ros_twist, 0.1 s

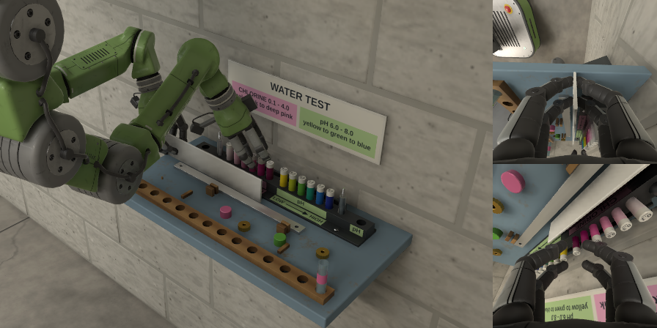R 606 -155 95, 38 -28 -88, 65 76 4, 22, tips 19 -19 147, 18 19 147, -18 19 147, -18 -19 146. L 576 86 25, 0 -37 -93, 100 0 0, 0, tips 18 6 146, 18 -8 146, -18 -7 146, -18 6 146. Base. Camera -230 -861 770, 63 56 -54, 66 -75 1

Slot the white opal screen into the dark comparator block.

right_twist: {linear: {x: -0.066, y: 0.205, z: -0.015}, angular: {x: -0.06, y: -0.08, z: -1.74}}
right_gripper: {position: 0.022}
right_thumb: {thumb_x: 0.000, thumb_y: 0.000, thumb_z: 0.000}
right_index: {index_x: 0.000, index_y: 0.000, index_z: 0.000}
right_middle: {middle_x: 0.000, middle_y: 0.000, middle_z: 0.000}
right_ring: {ring_x: 0.000, ring_y: 0.000, ring_z: 0.000}
left_twist: {linear: {x: 0.000, y: 0.000, z: 0.000}, angular: {x: 0.00, y: 0.00, z: 0.00}}
left_gripper: {position: 0.000}
left_thumb: {thumb_x: 0.000, thumb_y: 0.000, thumb_z: 0.000}
left_index: {index_x: 0.000, index_y: 0.000, index_z: 0.000}
left_middle: {middle_x: 0.000, middle_y: 0.000, middle_z: 0.000}
left_ring: {ring_x: 0.000, ring_y: 0.000, ring_z: 0.000}
cmd_vel: {linear: {x: 0.000, y: 0.000}, angular: {z: 0.00}}
